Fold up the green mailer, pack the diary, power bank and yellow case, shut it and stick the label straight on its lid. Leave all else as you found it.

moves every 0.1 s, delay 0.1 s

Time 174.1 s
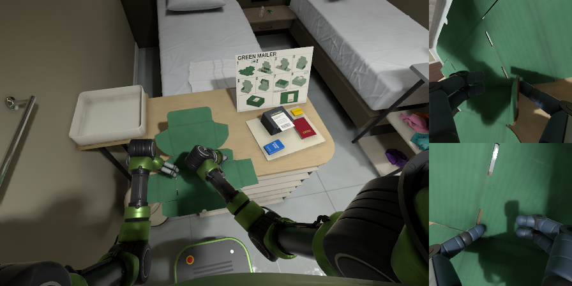C558 R500718348499600506418503443047t500467628i512531629m488531630e542657270 L455707338553585494421551534047t500533630i512469631m488469631e444658249 E490558

L532495502503482495500t500498499
Ri500502505 L532498508503481495500
L530502514503481495500
Rm500499501 L528505519503481495500t500498500
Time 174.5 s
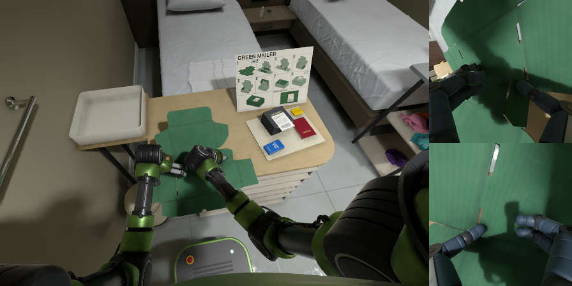C558 R500718348500600506418503443046t500468630i512531630m488532631e541657270 L466705339557582508418555518046t500532629i512469631m488469631e445658246 E490558

L524509523503481495500
L519511523503482495500
Ri500503504 L512508518502487496500
hold
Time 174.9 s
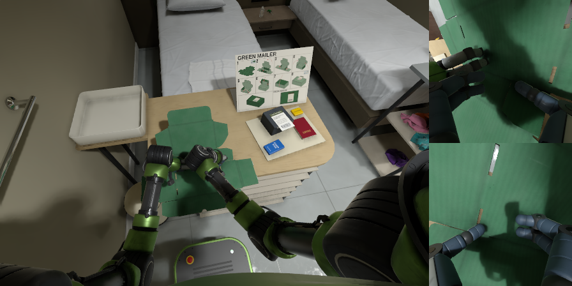C558 R500718348500600505418503443046t500468630i512531630m488531631e541657270 L473708346558578523419559503045t500531629i512469631m488469631e446658248 E490558

Lt500501500
hold
Rt500502501
Lt500501501
Lt500501501
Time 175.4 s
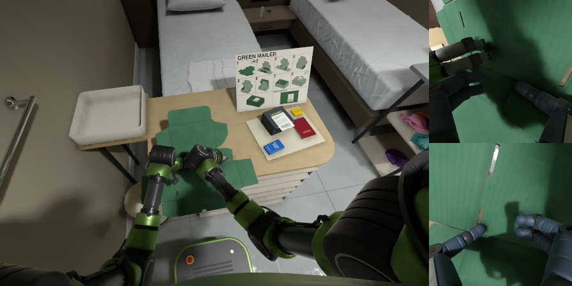C558 R500718348500600505418503443046t500468630i512531630m488531631e541657270 L474708347558577526420560500045t500531629i512469631m488469631e446658248 E490558

L500501501t500502501
Ri500504505 L499502502
hold
L499501502t500501500
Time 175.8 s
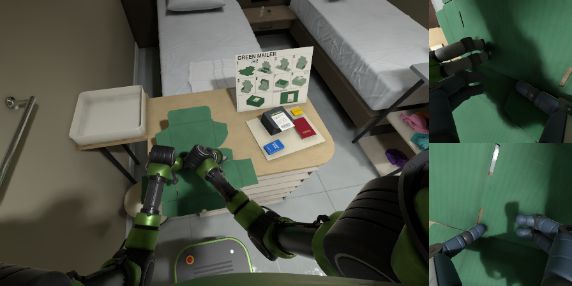C558 R500718348499600505418503443046t500468630i512531630m488531631e541657270 L474708348558577526420560500046t500532630i512469631m488469631e446658248 E490558

hold
hold
Rm500499500 L497498485500498501500
L494495469500496501500
L491492455500494502500
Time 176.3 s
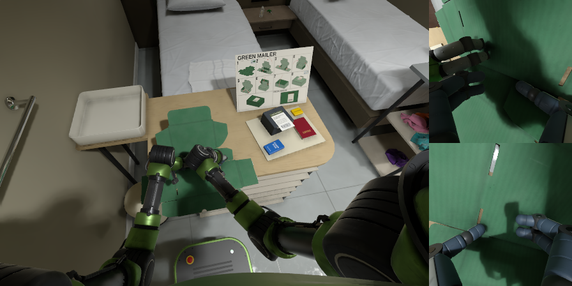C558 R500718348499600505418502443046t500468630i512531630m488531631e541657270 L474708345557578527420560499046t500533630i512469631m488469631e445659244 E490558

Rt500501501i500504505 L492489453501491502500
L496485455503483502500
L501482460506473500500t500499500
L504487463506464494500
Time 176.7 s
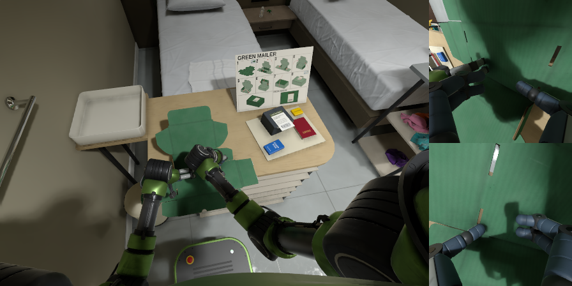C558 R500718348499600505418502443046t500468630i512531630m488531631e541657270 L471704330551578536419558489047t500533630i512469631m488469631e442658226 E490558

Rt500501500 L505495466506459487500
L506503467504456482500
Ri500505505 L507507467503455480500
L507509468500454480500
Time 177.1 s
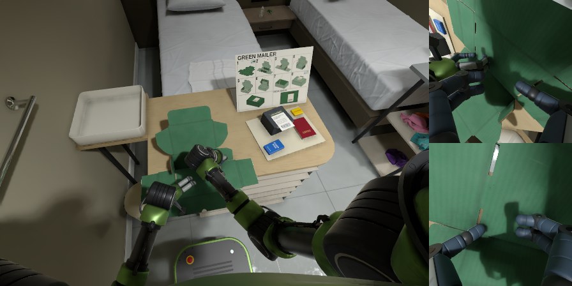C558 R500718348499600505418502443046t500467629i512531630m488531631e541657270 L473702319538569562440569459046t500532630i512469631m488469631e434654209 E490558

Rt500502501 L507511468498453481500
L507512469496453482500
L507513469495453483500
L507515470493453484500
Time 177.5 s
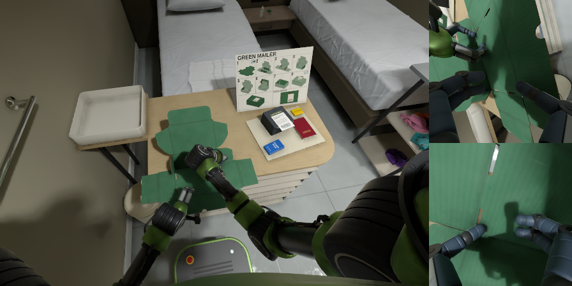C558 R500718348499600505418502443046t500468629i512531630m488531631e541657270 L475705309514564575485577437046t500532630i512469631m488469631e423651206 E490558

Ri500506506m500501500 L507518472491455486500
L505531480493467490500
L503542491
L499537507498493498500
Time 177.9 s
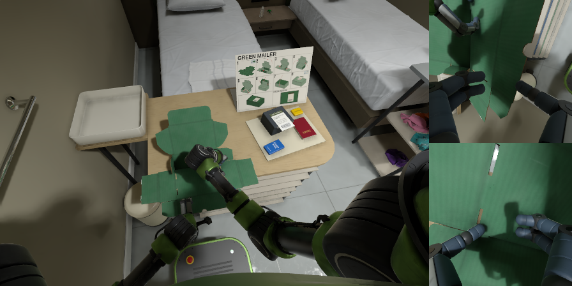C558 R500718348499600505418502443046t500468629i512531630m488531631e541657270 L476713300489570571527571435046t500532630i512469631m488469631e419651211 E490558

L496521520
Ri500507506 L495503526
L495492525
L497482517501500500500
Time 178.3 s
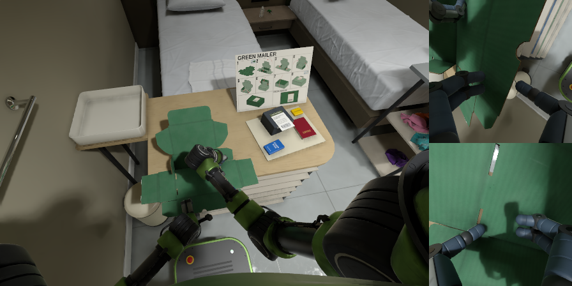C558 R500718348499600505418502443046t500468629i512531630m488531631e541657270 L475719305487570570530570435046t500532630i512469631m488469631e425653212 E490558

L499474509502500501500
L499470506503500501500
L499468508504500501500
L498469514504500501500
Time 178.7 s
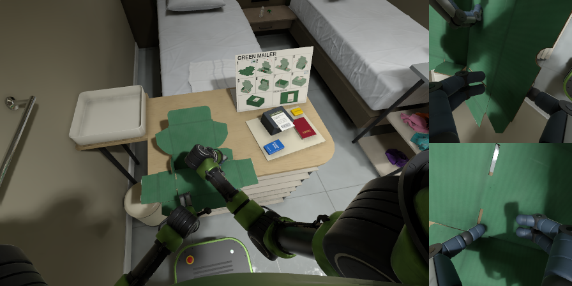C558 R500718348499600505418502443046t500468629i512531630m488531631e541657270 L475711308487569571529571436048t500534631i512469631m488469631e425653212 E490558

L497470519504499501500t500496498
L497475525504499501500
L496480529504499501500t500494497
Rt500502502 L496486532t500493497
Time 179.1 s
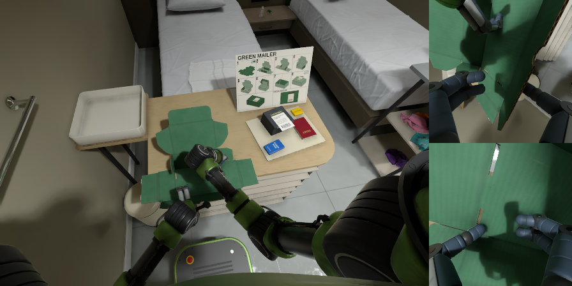C558 R500718348499600505418502443046t500468629i512531630m488531631e541657270 L473702314486565575528575440050t500536631i512469631m488469631e428654213 E490558

Ri500508506 L495491535t500492497
L495499535499500500500
R502513497t500501501 L495504534t500493498
L496506525
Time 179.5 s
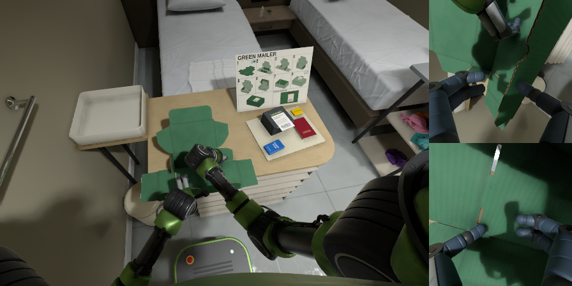C558 R500717349499600505418502444045t500469630i512532630m488531631e541657270 L472700325486564575528575441046t500532628i512469631m488469631e435656219 E490558

Rt500500501i500507506 L498504512t500496500
L502499490501499500500t500498501
Rt500499501 L505496471t500500502
L508502457500500500500
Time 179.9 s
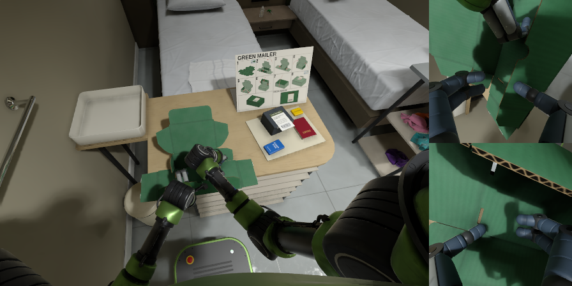C558 R500718348499600505418502444045t500469630i512532630m488531631e541657270 L472700327486564575528575441041t500527628i512469631m488469631e434656218 E490558

L508510455499500500500t500503502
Rt500499501 L505511468498500500500t500503501
Lt500503501
L501503495
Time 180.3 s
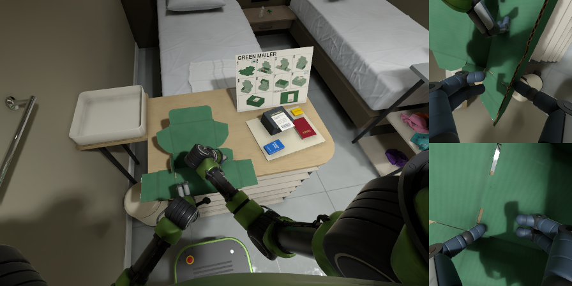C558 R500717349499600505418502443046t500468630i512531630m488531631e541657270 L474702314485565575528575440044t500530630i512469631m488469631e427654213 E490558

Rt500499501 Lt500502500
Ri500508506
hold
hold
L485487497500505501500
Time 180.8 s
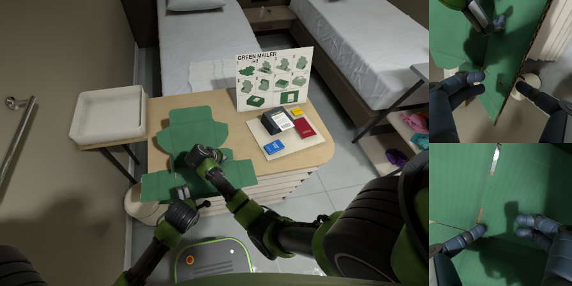C558 R500718348499600505418502443046t500468629i512531630m488531631e541657270 L474702313485565574528575440046t500532630i512469631m488469631e427654213 E490558

L470475494501511503500
L460475492501523508500
Ri500509506 L459484494501534512500
Rt500498502 L461497496500542516500
